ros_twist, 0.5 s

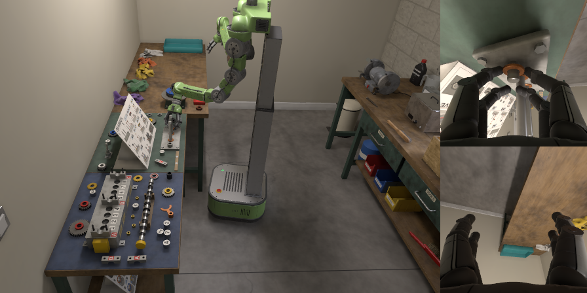R 282 -571 1112, 17 -34 -93, 88 47 -1, 126, tips 18 -74 147, 18 74 147, -18 74 147, -18 -74 147. L 475 206 848, 10 59 -80, -99 17 0, 33, tips 19 24 146, 18 -25 147, -18 -12 143, -18 12 143. Base. Camera -6 1998 2023, 7 -81 -58, -99 -12 5

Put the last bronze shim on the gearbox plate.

right_twist: {linear: {x: 0.000, y: 0.000, z: 0.000}, angular: {x: 0.00, y: 0.00, z: 0.00}}
right_gripper: {position: 0.126}
right_thumb: {thumb_x: 0.000, thumb_y: 0.000, thumb_z: 0.000}
right_index: {index_x: 0.000, index_y: 0.000, index_z: 0.000}
right_middle: {middle_x: 0.000, middle_y: 0.000, middle_z: 0.000}
right_ring: {ring_x: 0.000, ring_y: 0.000, ring_z: 0.000}
left_twist: {linear: {x: -0.002, y: 0.001, z: -0.007}, angular: {x: 0.00, y: 0.00, z: 0.00}}
left_gripper: {position: 0.018}
left_thumb: {thumb_x: 0.000, thumb_y: 0.007, thumb_z: 0.002}
left_index: {index_x: 0.000, index_y: -0.012, index_z: 0.003}
left_middle: {middle_x: 0.000, middle_y: 0.000, middle_z: 0.000}
left_ring: {ring_x: 0.000, ring_y: 0.000, ring_z: 0.000}
cmd_vel: {linear: {x: 0.000, y: 0.000}, angular: {z: 0.000}}
